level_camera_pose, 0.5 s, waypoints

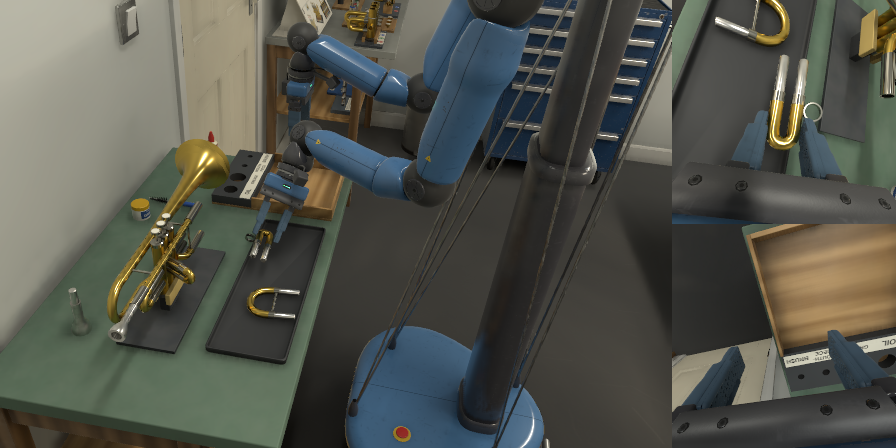R -47 684 1417, 0 100 0, -20 0 -98, 94. L -95 764 1038, -33 76 -55, -94 -33 10, 37. Base. Camera 826, 4 57 82, 100 -7 0
R488671604500600500480500402094 L476691509467576445406467510037 B500500500

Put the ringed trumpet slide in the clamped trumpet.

L462687516430546446442419506000
